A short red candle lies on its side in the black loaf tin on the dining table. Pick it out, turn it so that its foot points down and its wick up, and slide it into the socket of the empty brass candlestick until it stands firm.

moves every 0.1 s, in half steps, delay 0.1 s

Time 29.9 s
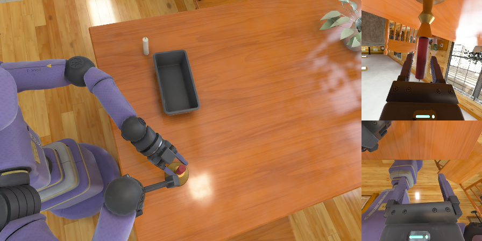C571 R485652249500600500542500409068e463628203 L517664266571550450557500582045e443640330

hold
L493500502
L486498506
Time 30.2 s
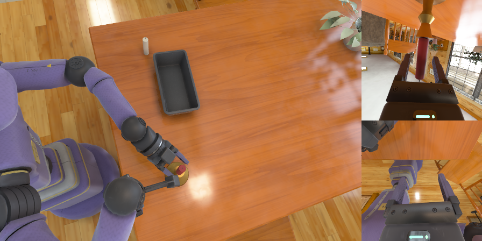C571 R485652249500600500542500409068e463628203 L517664266571550451557500582046e443640330

L478496513500500500522
L469488521
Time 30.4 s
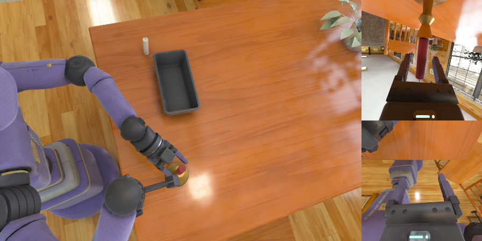C571 R485652249500600500542500409068e463628203 L516664267571550451557500582046e443640331

L462480525
L460468526
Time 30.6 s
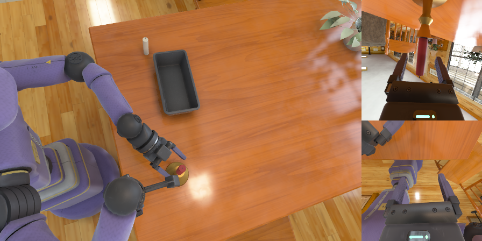C571 R485652249500600500542500409068e463628203 L513663269571550451557500582066e442640334

L463460523e488472530
L473464515
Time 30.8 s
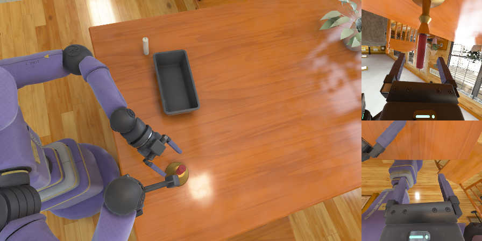C571 R485652249500600500542500409068e463628203 L509659272571550451557500582068e440639339

L481474509
L488486505
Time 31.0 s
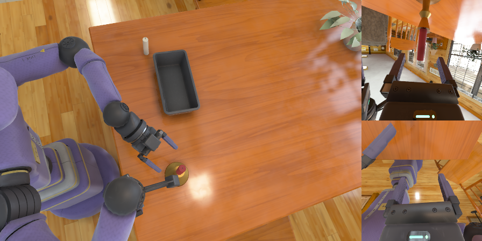C571 R485652249500600500542500409068e463628203 L506656274571550451557500582068e439635342

L495494503
hold
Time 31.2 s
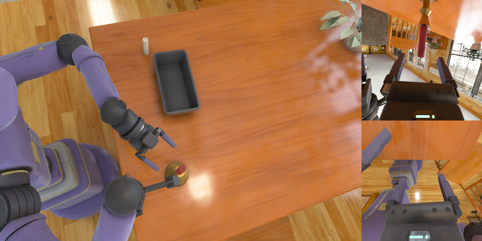C571 R485652249500600500542500409068e463628203 L505654274571550451557500582068e438634343

hold
hold
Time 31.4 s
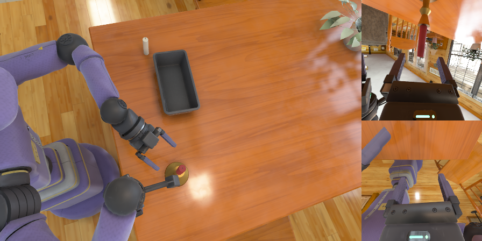C571 R485652249500600500542500409068e463628203 L505654274571551451557500582068e438634343

hold
hold
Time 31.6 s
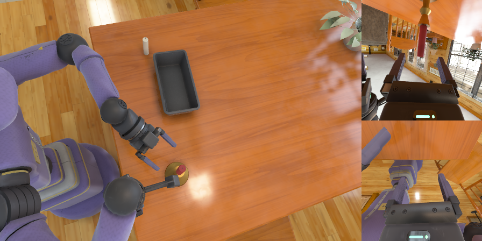C571 R485652249500600500542500409068e463628203 L505654274571551451557500582068e438634343

hold
hold
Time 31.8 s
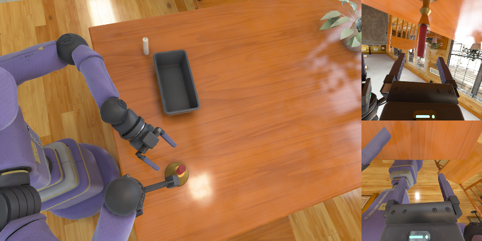C571 R485652249500600500542500409068e463628203 L505654274571550451557500582068e438634343

hold
hold
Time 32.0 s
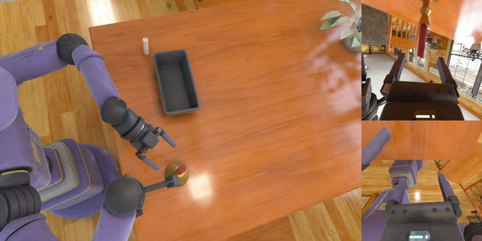C571 R485652249500600500542500409068e463628203 L505654274571550451557500582068e438634343

done
